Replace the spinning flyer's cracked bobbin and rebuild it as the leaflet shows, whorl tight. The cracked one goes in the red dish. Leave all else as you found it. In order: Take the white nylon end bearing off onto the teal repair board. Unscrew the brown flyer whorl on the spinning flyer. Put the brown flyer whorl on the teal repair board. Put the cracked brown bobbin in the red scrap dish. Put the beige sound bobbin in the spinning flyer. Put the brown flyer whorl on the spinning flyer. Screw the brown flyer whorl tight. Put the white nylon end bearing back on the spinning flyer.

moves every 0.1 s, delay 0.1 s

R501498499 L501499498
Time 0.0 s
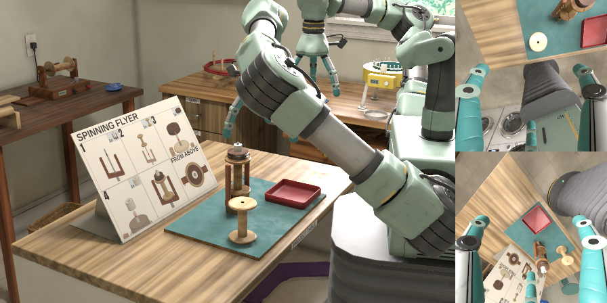C521 R558603646500600500479500402142t500418647i571541647m429541647e626561652 L519603557500600500521500598142t500582647i571459647m429459647e518560489

R501496498 L501496498
R501490498e498491500 L501490499e500492502
R501481498e498482500 L501481499e500483502
R501471498e498473499 L501472499e501474502
R501465499e498469498 L501466498e502469502
R501465499e498468498 L501466498e502469502
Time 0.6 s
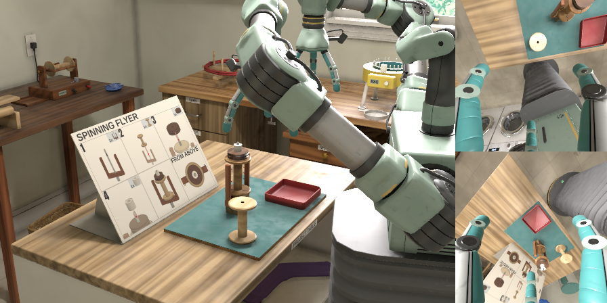C521 R557597646500600500479500402142t500418647i571541647m429541647e626554651 L519597557500600500521500598142t500582647i571459647m429459647e519554489

R501467499e498469499 L501467498e501470502
R501469499e498470500 L501469499e500471502
R501470499e498471501 L501470499e499472502
R501473498e498474503 L501473499e497474501
R501481498e498480505 L502481498e496480501
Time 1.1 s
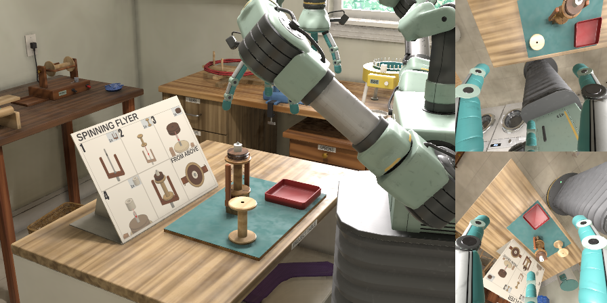C521 R557585646500600500479500402142t500418647i571541647m429541647e626543651 L519585557500600500521500598142t500582647i571459647m429459647e519542489

R501489498
hold
hold
hold
hold
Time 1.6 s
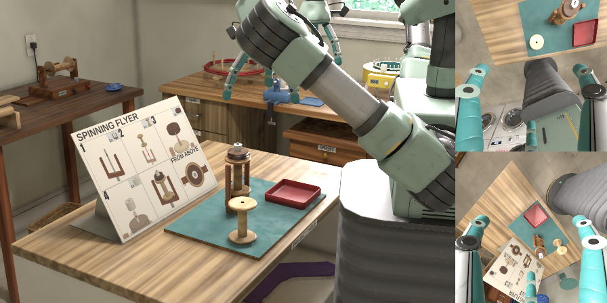C521 R557582646500600500479500402142t500418647i571541647m429541647e626540652 L519582557500600500521500598142t500582647i571459647m429459647e518539489

B499498496
B497492485
L502498500 B494484471
B490477456
B487470444
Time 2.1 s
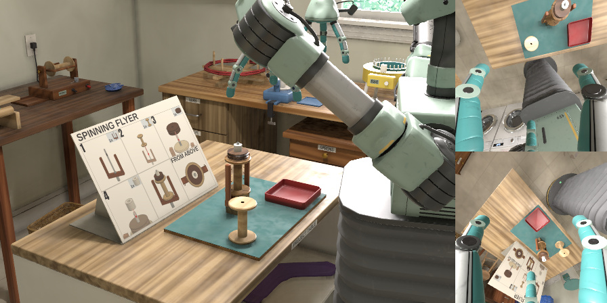C521 R569581653501600500471500404142t500418647i571541647m429541647e639540655 L524582568501600500529499596142t500582647i571459647m429459647e519539501

B484465435
B483462428
B482461425
B482461426
R499497495 B483463430
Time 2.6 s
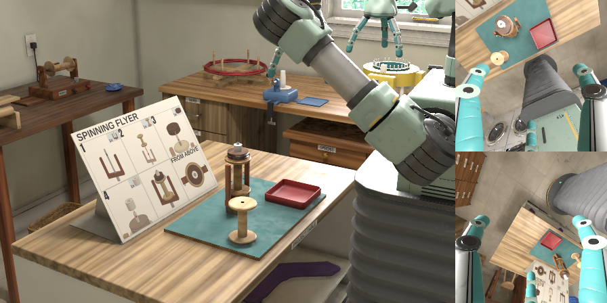C521 R619582678500600499448499415142t500418647i571541647m429541647e685540660 L554582607500600500552500585142t500582647i571459647m429459647e530539541

B485467436
B487472446
B490478458
B494485472
B498493487
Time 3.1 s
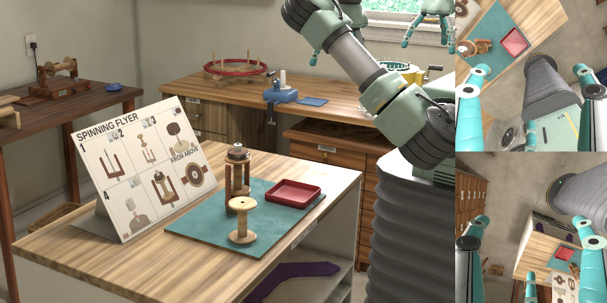C521 R656582685499600500433499426142t500418647i571541647m429541647e717539656 L579581627500600500567501575142t500582647i571459647m429459647e543539567

hold
hold
hold
hold
hold
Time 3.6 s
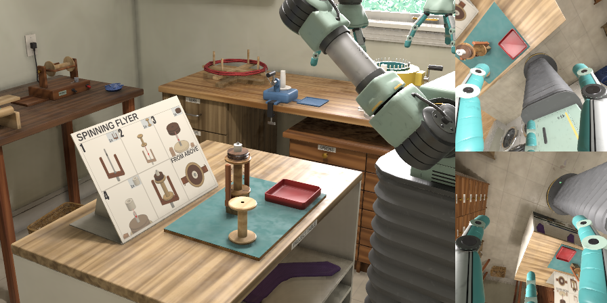C521 R655581684500600500433500426142t500418647i571541647m429541647e718540656 L577582627500600500567500574142t500582647i571459647m429459647e543539568

hold
hold
hold
hold
hold
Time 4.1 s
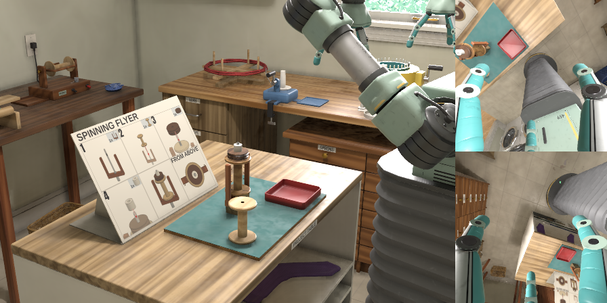C521 R656582685500600500433500426142t500418647i571541647m429541647e718540656 L578582627500600500567500574142t500582647i571459647m429459647e543539568

hold
hold
L491504496500503500500t500497500i497502500m503502500
L478509494500507500500t500488500i490506500m510506500
L459517491500512500500t500488500i490506500m510506500
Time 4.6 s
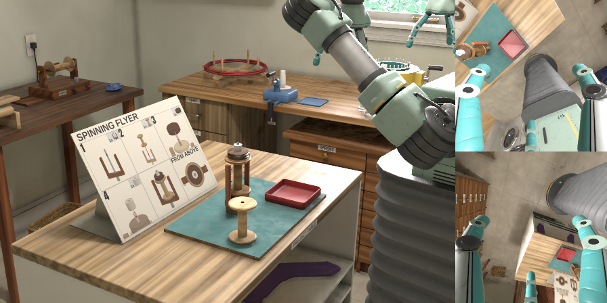C521 R656582685500600500433500426142t500418647i571541647m429541647e718540656 L576583627500600500569500572138t500577647i567462647m433462647e542540567

L446523488500516500500t500490500i491505500m510505500
L438527486500519500500t500494500i490505500m510505500
L435529486500521500500t500495500i490505500m510506500
L434529486500522500500t500495500i491506500m509506500
L434530486500522500500t500494500i491506500m509506500
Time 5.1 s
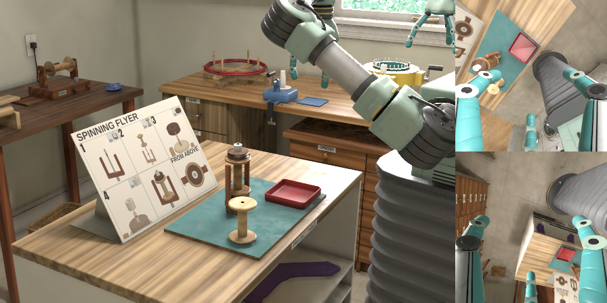C521 R656581685500600500433500426142t500418647i571541647m429541647e718540656 L554593623500600500584500554106t500564647i551470647m449471647e530547558

L434530486500522500500t500493500i490506500m510506500
L433530486500521500500t500492500i490506500m510505500
L432530485501521500500t500491500i490506500m510506500
L433530485501522500500t500491500i490506500m510506500
L436532486501523501500t500491500i489506500m511506500
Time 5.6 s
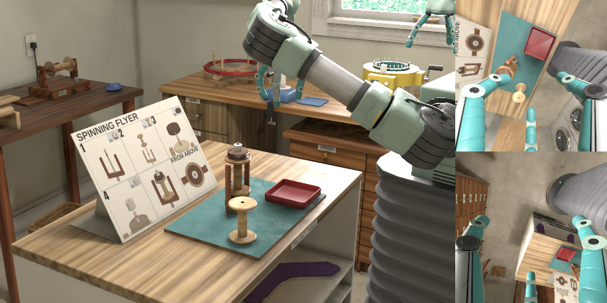C521 R656582685500600500433500426142t500418647i571541647m429541647e718540656 L528605618501600500596499528075t500552647i537479647m463479647e521555548

L441533487500523501500t500491500i489506500m511506500
L450536489500518501500t500488500i495503500m505503500
L460538491500512501500t500488500i495502500m504503500
L474535493t500487500
L486530495t500492498i487507496m512507496
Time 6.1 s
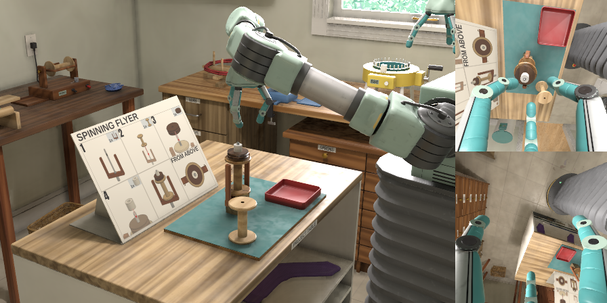C521 R656582685500600500433500426142t500418647i571541647m429541647e718540656 L509619615500600500600500506048t500534647i527484647m473485647e515563544

L495520497t500497500i499501500m501500500
L499511498t500499500
hold
Lt500499500
hold
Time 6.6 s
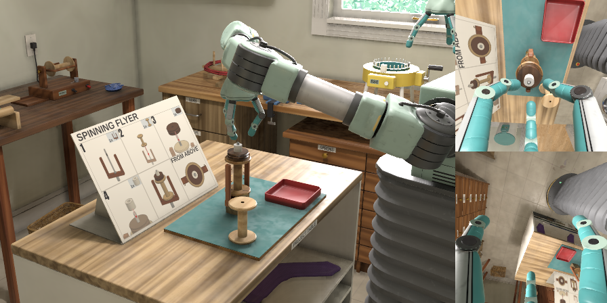C521 R656582685500600500433500426142t500418647i571541647m429541647e718540656 L507624614500600500600500505044t500530647i525485647m474485647e514566544

hold
L500499498
hold
L500498496
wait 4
L499506501t500497500i499501500m502501500
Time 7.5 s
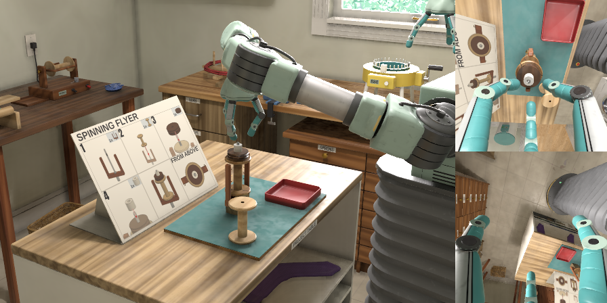C521 R656582685500600500433500426142t500418647i571541647m429541647e718540656 L507624614500600500600500505044t500530647i525485647m474485647e514566543

L498513503t500496499i495503498m505503498
L498521503t500497500i497502500m503502500
L499525501t500498499i496502499m504502499
L499522499t500494498i492504497m508504497
L500515498t500494500i496502500m504502500
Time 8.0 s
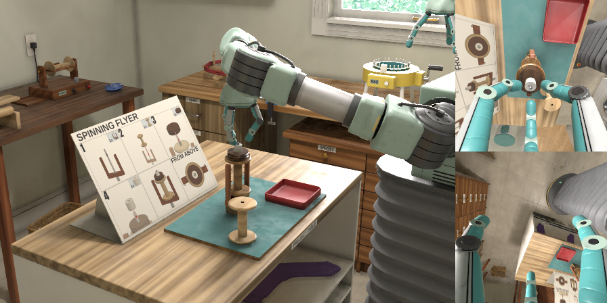C521 R656582685500600500433500426142t500418647i571541647m429541647e718540656 L507630615500600500600500505034t500526646i521488646m479487646e513570544

Lt500491501i492505501m508505501
L501503498500499500500t500492502i493504502m506504502
Lt500499500i500501500m500501500
L501498499500500500500t500496498i495503497m505503497
L500488499t500492496i490506494m510506494
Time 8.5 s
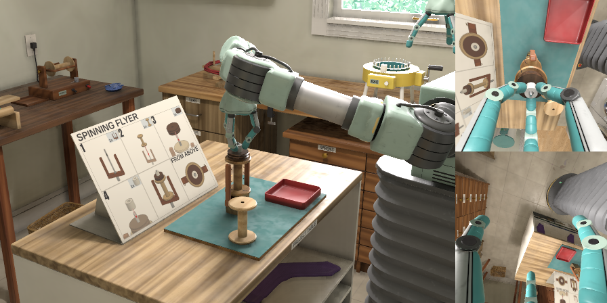C521 R656581685500600500433500426142t500418647i571541647m429541647e718540656 L507633615500600500600500506019t500518647i515491647m485491647e512572544

L501474498t500490495i487508493m512507493
L504461495m511506494
L508457491500502500500
L515467485500508500500
L522484480500516500500
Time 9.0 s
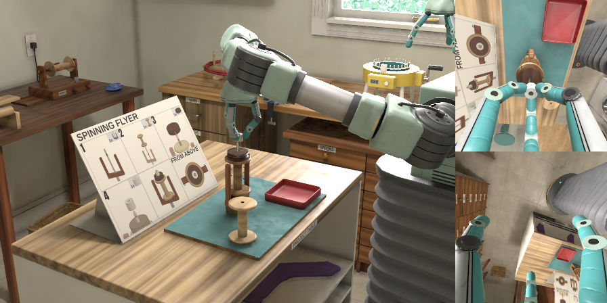C521 R656582685500600500433500426142t500418647i571541647m429541647e718540656 L508623614500600500600500504016t500516645i514492646m487493645e514564543

L529503474500522499500
L534517469500525499500
L537526466500526499500
L539530465500527500500
L540531465500527500500e490521477
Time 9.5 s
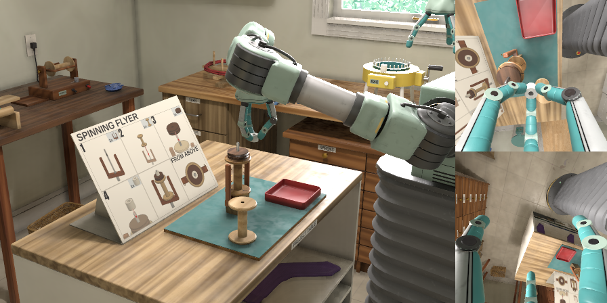C521 R656582685500600500433500426142t500418647i571541647m429541647e718540656 L520626604500600500597500475016t500516645i514492646m487493645e512566533

L539534466500527500500e491522480
L535543469500525499500
L529552473500522499500
L522563479500515499500
L515569486
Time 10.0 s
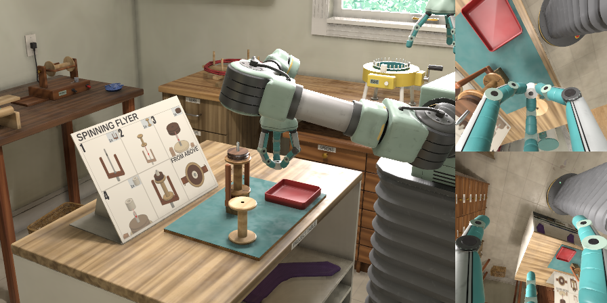C521 R656582684500600500433500426142t500418647i571541647m429541647e718540656 L533642592500600500583500445016t500516645i514492646m487493645e508576527

L509572491
L505571495i488508493m511504495
L503560497500501500500
L502546498
L501528498
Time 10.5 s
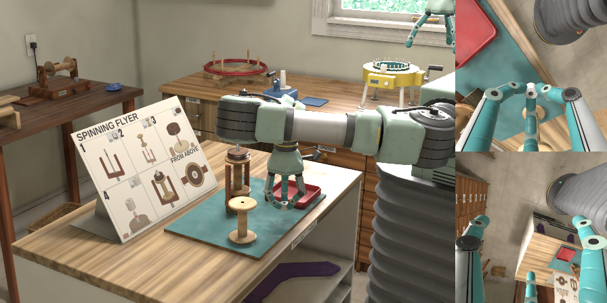C521 R656582685500600500433500426142t500418647i571541647m429541647e718540656 L536669590500600499581500441016t500516645i514492646m487492645e506592529

L501514498
hold
hold
hold
hold
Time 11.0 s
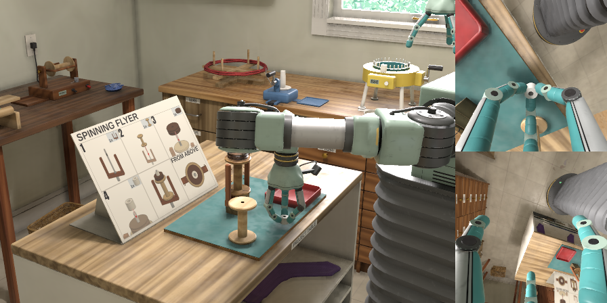C521 R656582685500600500433500426142t500418647i571541647m429541647e718540656 L536674590500600500580500440016t500516645i514492646m487492645e506594530

hold
hold
L500499500
hold
Lm510506495
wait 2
L501504499
L501509498t500494498i490506495m508504497
